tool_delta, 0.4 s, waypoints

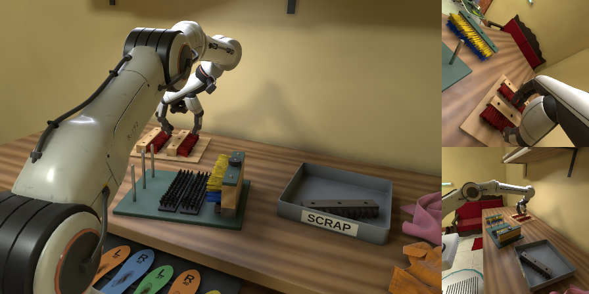R -110 380 1075, 5 96 26, -99 0 17, 64, tips 21 24 177, 34 109 178, 9 110 178, -14 57 94, -30 56 84. Base. Camera 461, 1 38 93, 100 -4 0

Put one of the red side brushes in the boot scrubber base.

R488501547500500499513t500493500i500506500m500506500r500500500l500500500
